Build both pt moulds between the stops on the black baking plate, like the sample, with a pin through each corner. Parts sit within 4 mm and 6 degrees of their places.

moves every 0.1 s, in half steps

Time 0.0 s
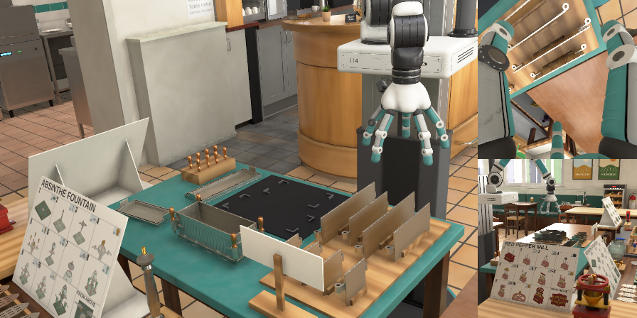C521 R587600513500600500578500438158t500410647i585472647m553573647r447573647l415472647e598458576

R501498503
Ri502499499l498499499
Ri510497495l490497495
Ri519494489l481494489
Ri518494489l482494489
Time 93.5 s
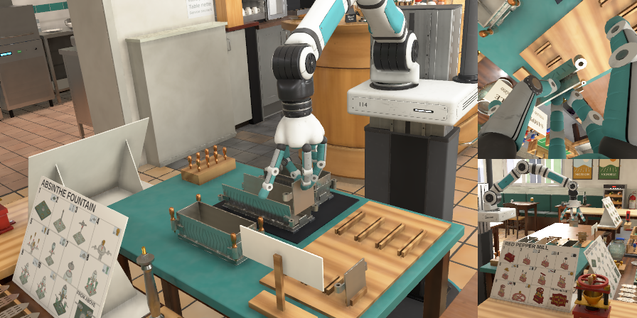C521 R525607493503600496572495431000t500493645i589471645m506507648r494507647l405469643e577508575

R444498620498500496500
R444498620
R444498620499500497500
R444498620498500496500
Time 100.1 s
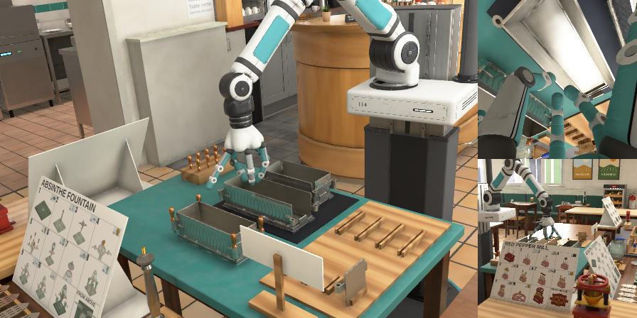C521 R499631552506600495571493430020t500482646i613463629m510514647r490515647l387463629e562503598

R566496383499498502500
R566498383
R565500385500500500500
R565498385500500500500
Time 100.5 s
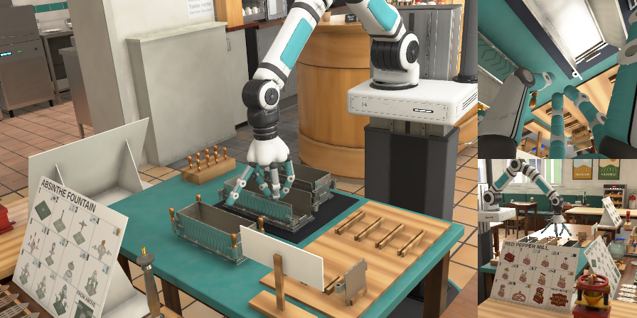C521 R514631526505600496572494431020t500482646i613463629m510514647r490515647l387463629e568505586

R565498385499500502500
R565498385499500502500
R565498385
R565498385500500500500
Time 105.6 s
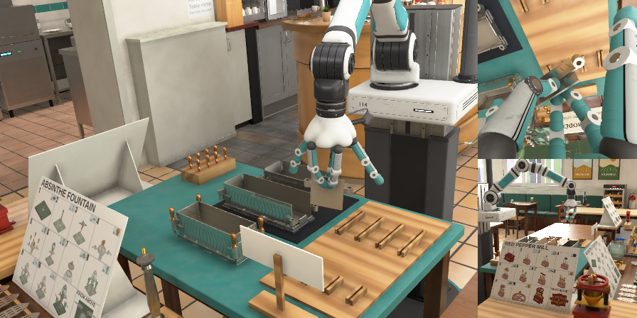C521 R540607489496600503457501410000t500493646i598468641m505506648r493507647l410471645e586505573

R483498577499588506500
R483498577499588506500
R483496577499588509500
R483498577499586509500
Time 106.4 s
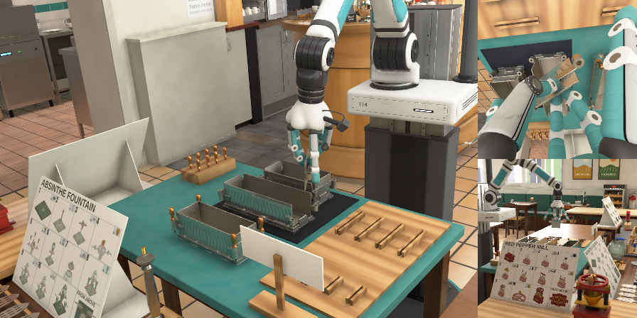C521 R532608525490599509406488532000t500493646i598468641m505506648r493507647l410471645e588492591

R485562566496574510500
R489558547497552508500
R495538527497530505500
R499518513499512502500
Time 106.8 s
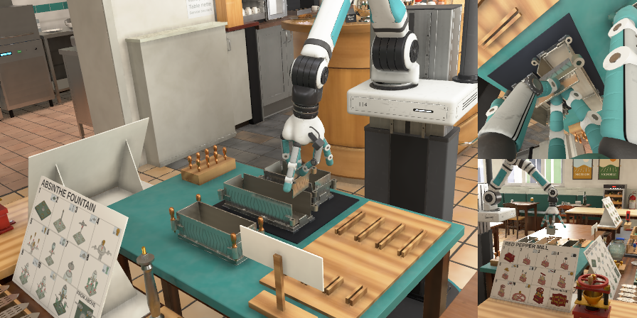C521 R530620535489599510427485567000t500493646i598468641m505506648r493507647l410471645e585493591

Rm489484488
hold
hold
R501506503493502503500
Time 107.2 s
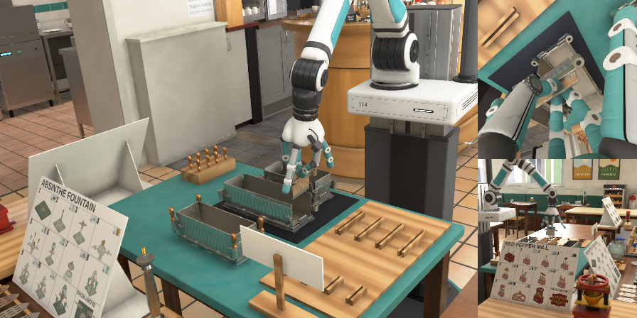C521 R530621535489599511428485568000t500493646i598468641m505506648r494507647l410471645e585493591

R501512506488504504500
R501514506493504503500
R501518503
R500536500
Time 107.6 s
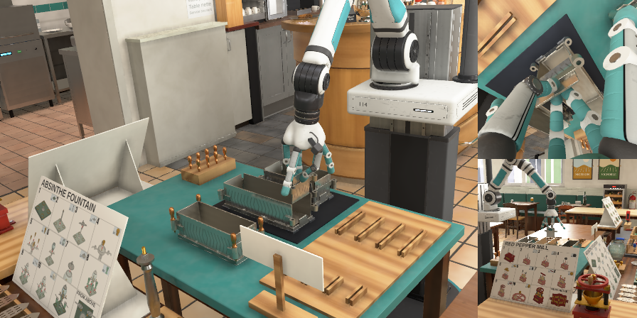C521 R530624535487599506430486570000t500493646i598468641m505506648r494507647l410471645e584494591

R497552501
R497552501
R498542499
R501528498
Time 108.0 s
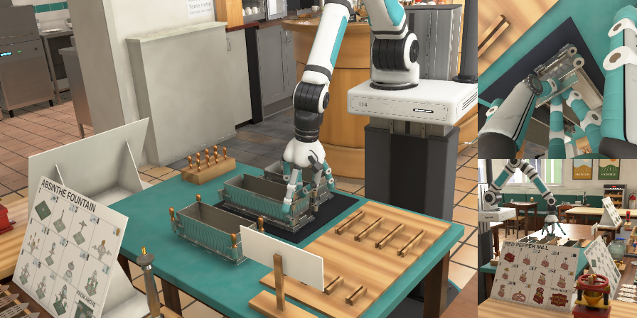C521 R529636535487599507430486570000t500493646i598468641m505506648r494507647l410471645e580498585

R504520498
R503516499
R502516501
R499512502
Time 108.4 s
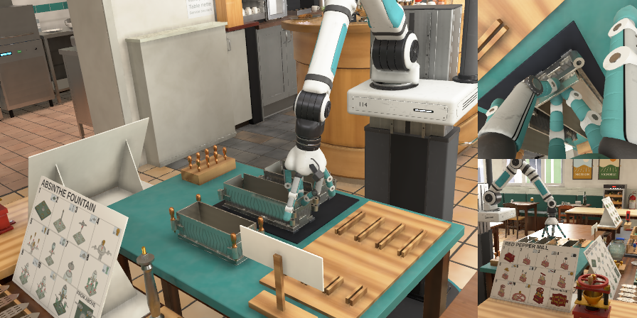C521 R530640534487599506430486570000t500493646i598468641m505506648r494506647l410471645e579501583

R497508505498500499500
R496506507495500497500
R495506508493500493500
R496502507t500513491m489483487r511489490
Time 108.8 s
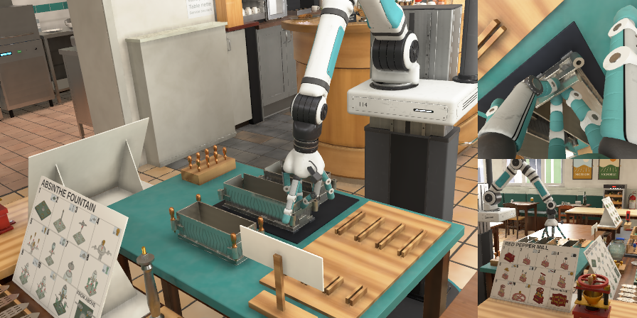C521 R529642535489599503430490571000t500493646i598468641m505506648r494506647l410471645e577501583

hold
R501498503498500499500
hold
Rt500514492r510489491
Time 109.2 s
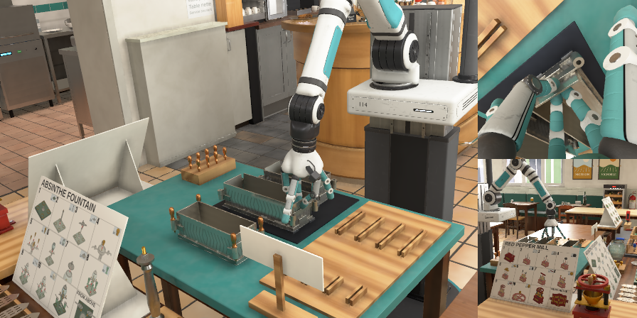C521 R529642535491600502430492571000t500492646i598468641m505505648r494506647l410471645e577501584

Rt500510494i501500499m491488491r507492494
Rt500504498i501500500m497496497r503497498
R501496503t500500499m500500499r500501500
Rt500499500m501501500
Rr500500499
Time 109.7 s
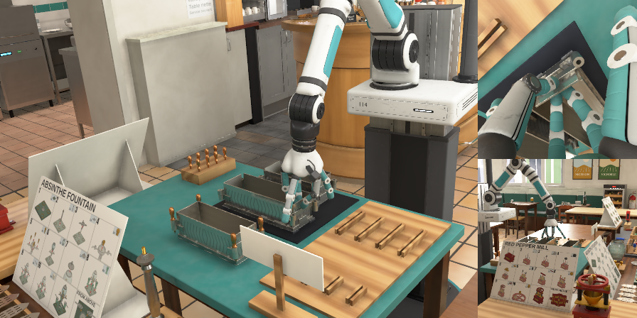C521 R529642535491600502430492571004t500490647i598468641m507507648r493508648l410471645e577501584

R499498502t500499499i499500501m500500499r500500499
Rt500497499m501502499r499502499
Rt500494499i504498497m503505499r498504499l492498496
Rt500495500i508497494l487496492
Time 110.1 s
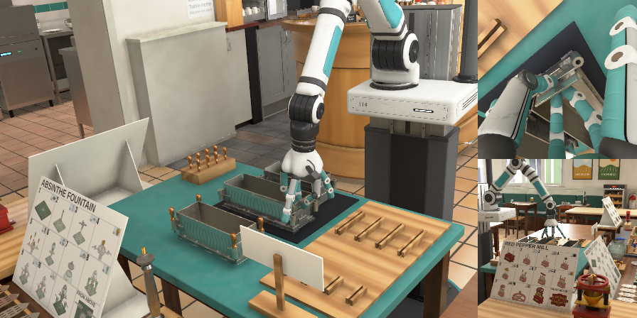C521 R529642535491600502430492571009t500487646i599468641m508509647r492509646l409470645e577501584

Rt500499501i510497493m501503500r500502501l484495489
R501486503t500498501i510497492m501504500r499503501l485495489
R501470503t500495501i507498494m503505500r497505501
R499454506t500495500i504499497m503504500r497504500l493498494
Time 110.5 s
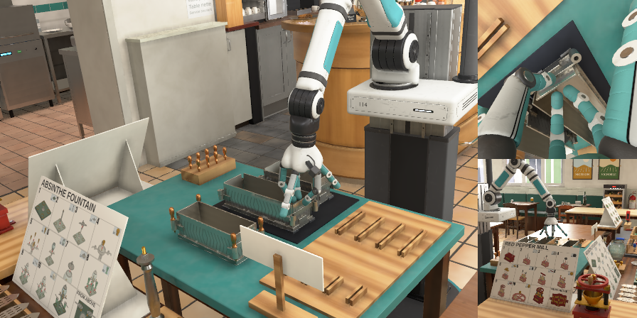C521 R529638535490600502430492571020t500482647i610464632m510514647r490514647l390464632e578500585

R494444513i504499497m502503500r498503500l497499497
R481458542l498499498
R463484578501498498500
R449496605500496496500
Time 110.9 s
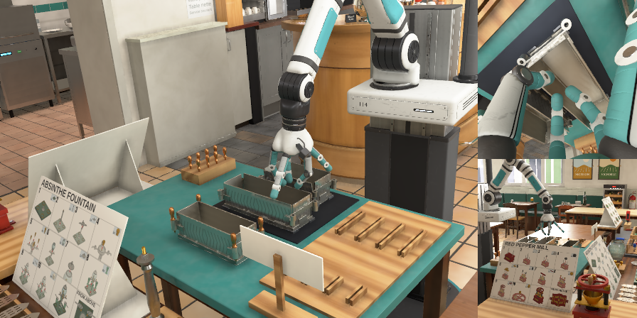C521 R523631547491600502429492570024t500480646i612464630m512516647r488516647l387463629e579495593

R443498618499496497500
R442498624499496497500
R442498627
R441500626501498498500i502499498
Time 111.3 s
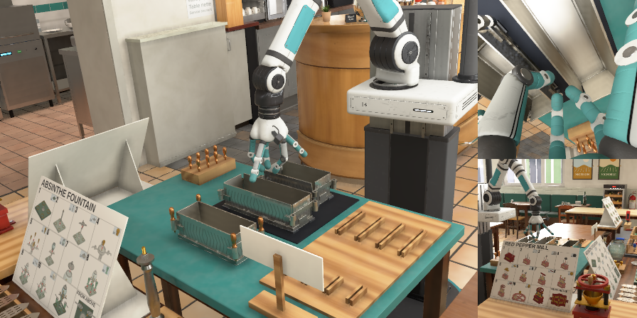C521 R510631574494600501427495568024t500480646i611464631m512516647r488516647l387463629e574492605

R440500623501496498500
R442500624499496497500
R442498624499496497500
R442498624502496497500
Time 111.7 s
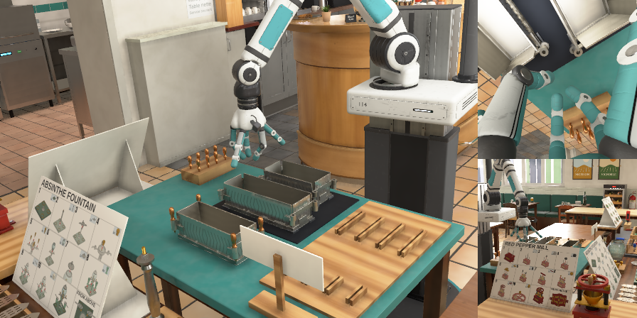C521 R497631602496600500424498566024t500480646i613463629m512516647r488516647l387463629e568493616

R442498624
R442498624501498498500
R442500624501496498500
R442500619501496498500
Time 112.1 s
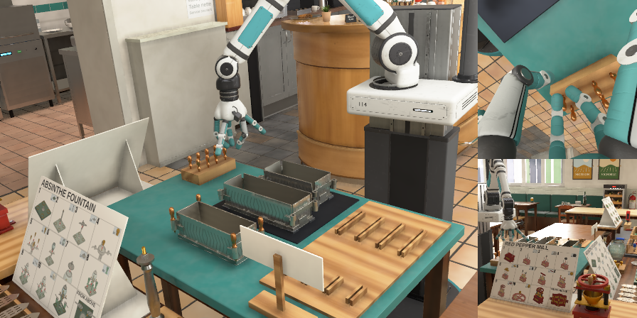C521 R484631629499600500423499563024t500480646i613463629m512516647r488516647l387463629e560498628

R446498613501496498500
R460498586501498498500
R477498552
R491498522
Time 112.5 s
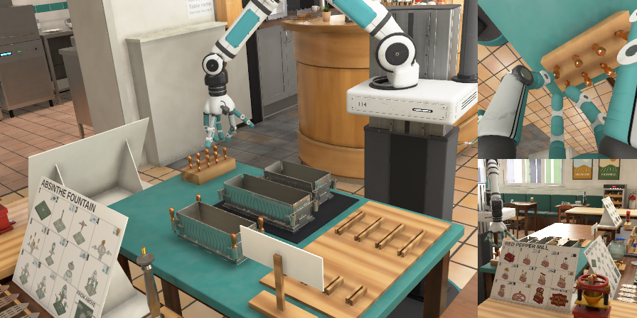C521 R476631646500600499422500562024t500480646i613463629m512516647r488516647l387463629e554503636

R500498504
hold
hold
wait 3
R505498496
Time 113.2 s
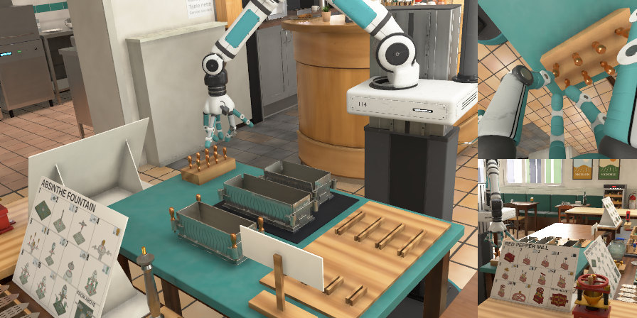C521 R476631646500600500422500563024t500480646i613463629m512516647r488516647l387463629e554503636

hold
hold
hold
R504512500
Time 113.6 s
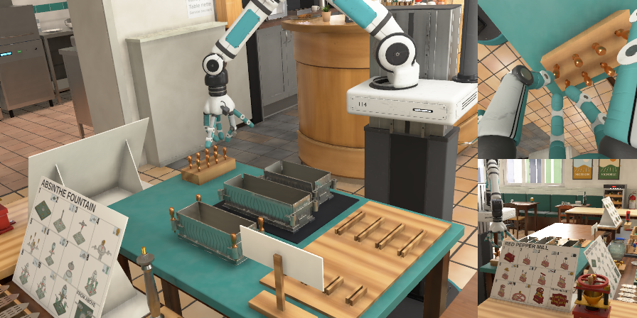C521 R476631645500600500422500563024t500480646i613463629m512516647r488516647l387463629e554503636

R507526500
R506530499
R503526499t500501500m499498500r502498500
R503524499t500505500m497496500r504496500
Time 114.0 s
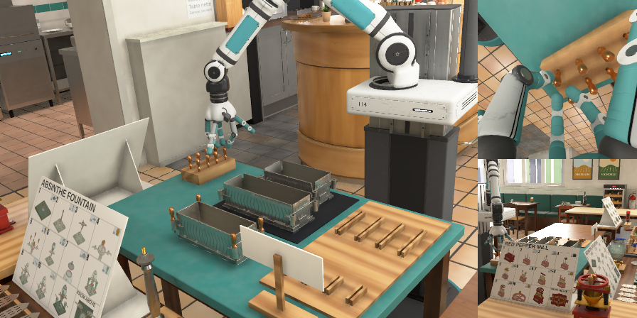C521 R477638645500600500422500563024t500480646i613463629m512516647r489516647l387463629e551506636

R502520501m497496500r504495500
R502512501t500505500m497496500r504495500
R503506499t500505500m497495500r504495499
Rt500505500m497495500r504495499
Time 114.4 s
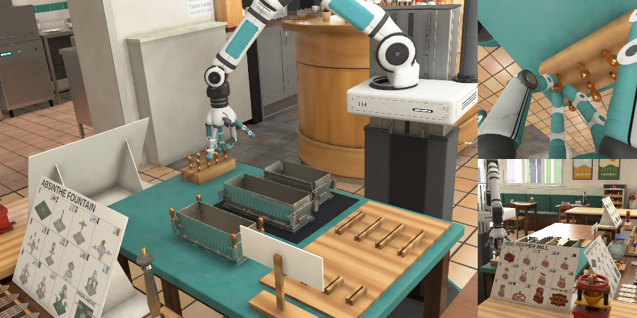C521 R477641645500600500422500563011t500486647i613463629m509511647r493510647l387463629e550508636

Rt500501500m496495499r502496499
Rt500509494i498501502m494492494r505492494l502501502
Rt500519487i496502504m489485488r511485488l506502505
R502496501t500527479i493502506m485481482r515481482
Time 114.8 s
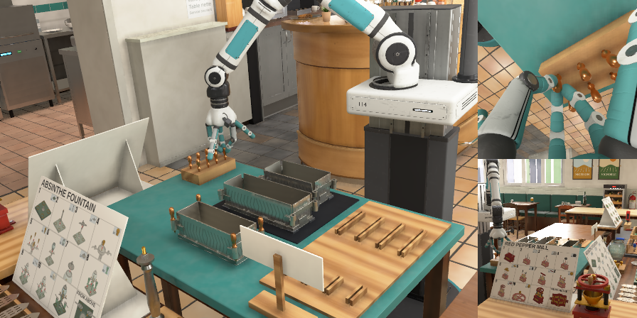C521 R477641645500600500422500563008t500487647i612463630m507509647r494508647l388464630e550508636

R502486501t500526481i494502506r514482484l506502505
R503470499i494502505l506502505
R506440499i494502505l506502505
R505418496500498500500i494502504m486481484l506502504
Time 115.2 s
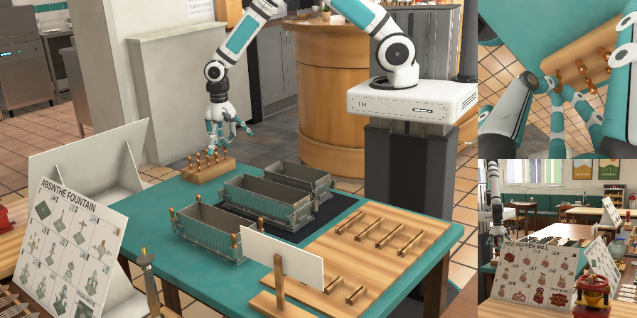C521 R477634645500600500422500563006t500488646i603466637m507509646r494508646l397466637e553504636

R508426476501494498500l506502504
R512448451502490497500i498501501l506502504
R518472419504486493500i495501503l507502504
R523490394507482493500i494502504
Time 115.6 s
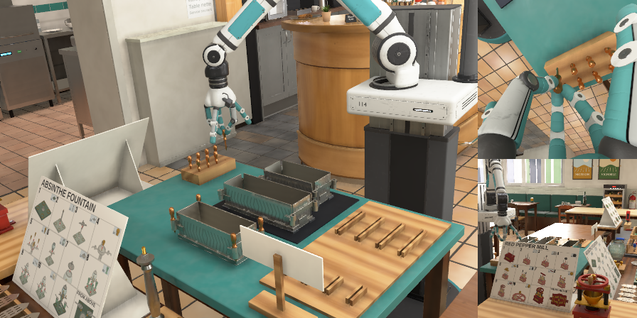C521 R479623635502600502418501557006t500488646i599468640m507509646r494508646l404469642e559498631

R526498382507478493500
R528498379504476493500l503501502
R528498379503478492500l503501502
R526498382504478490500
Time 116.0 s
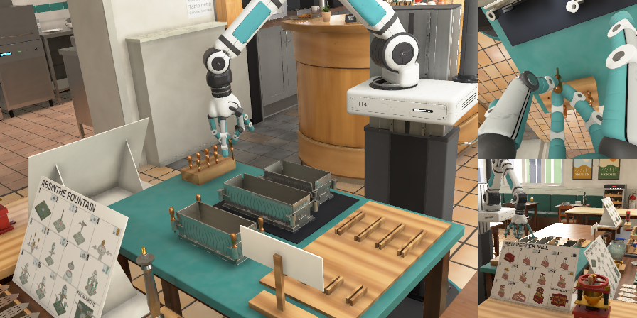C521 R484622611506600507410502544006t500488646i594469643m507509646r494508646l408470644e560498618

R525500388505478492500l501500500
R522498401504482493500
R516498432500488496500
R510498466499494497500t500524482m487480483l501501500
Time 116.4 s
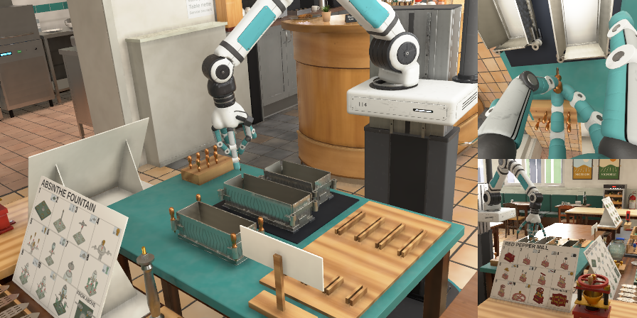C521 R489623587511599512405507529006t500488646i594470644m507509646r494508646l410470645e560501608

R505498489
R501498498498500499500
hold
hold
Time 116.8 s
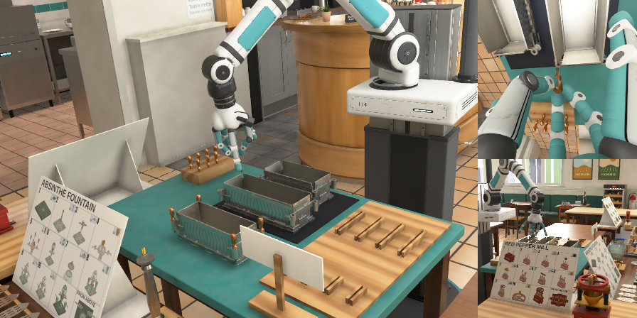C521 R489622585511599512404508528006t500488645i594470644m507509646r495508646l411471645e560501608

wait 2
R501498503
hold
R501498503
hold
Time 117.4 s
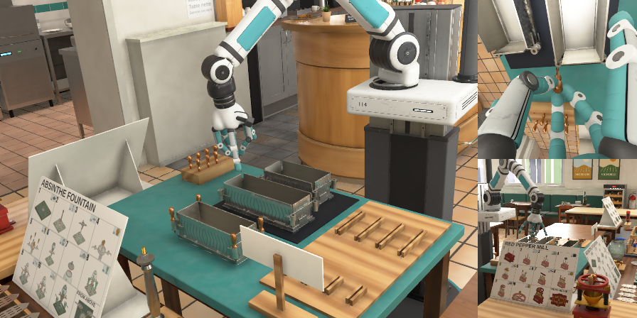C521 R489622585511599512404508528006t500488645i594470644m507509646r495508646l411471645e560501608

hold
hold
R502504501
R501508503501500498500
R501508503
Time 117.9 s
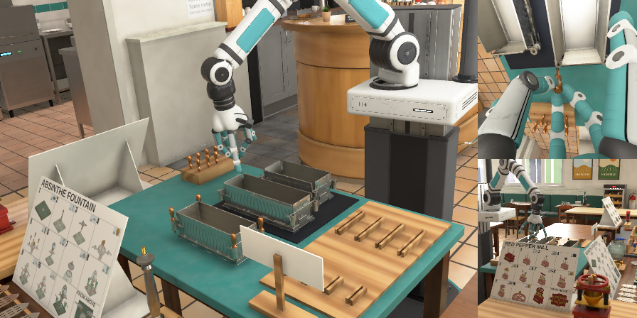C521 R489624585512598512404508528006t500488645i594470644m507509646r495508646l411471645e559502607

R499508502503498499500
R499508502503498499500
R499510502501500498500
R501510503501502498500
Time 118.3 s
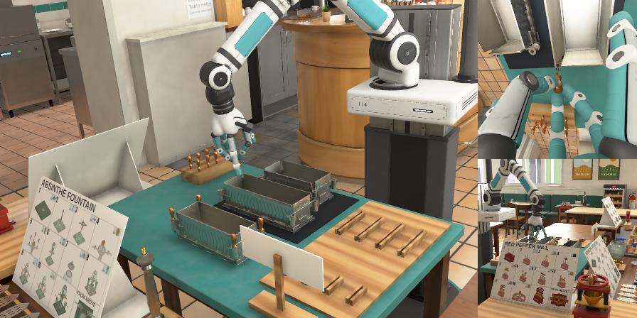C521 R489626586513598514404509528006t500488645i594470644m507509646r495508646l411471645e557504607

R501508503
R502508501
R503508502
R505510503
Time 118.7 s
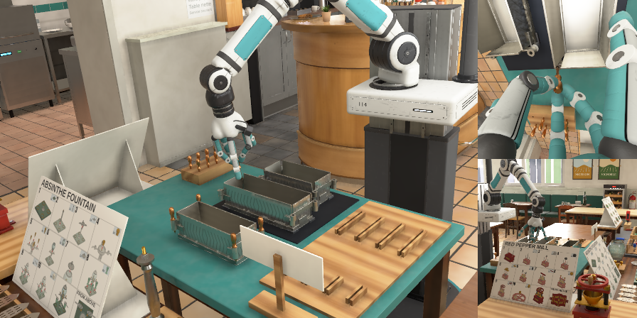C521 R489628586514598514405509528006t500488645i594470644m507509646r495508646l411471645e556505606

R506510501
R504508500
R504508500
R503508502
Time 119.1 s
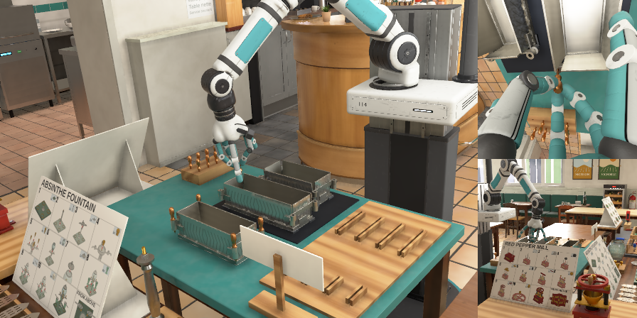C521 R490631586514598514405509528006t500488645i594470644m507509646r495508646l411471645e555506606

R505508503499500502500t500524483m485480483r512482485
R505508503498500503500
R506508506494500506500
R507508507491500506500
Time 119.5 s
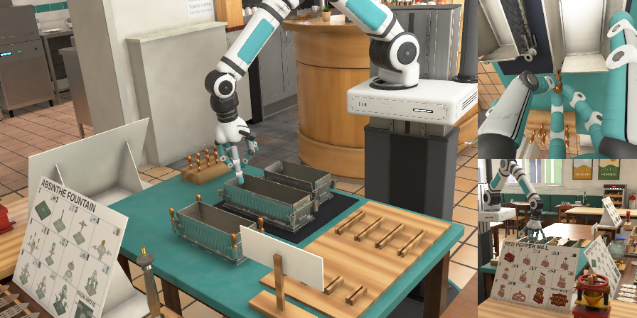C521 R490633586511599512404507528006t500488645i594470644m507509646r494508646l411471645e556505607

R507508507490498508500
R506508506492498509500
R506506509492500509500
R507506507491500506500
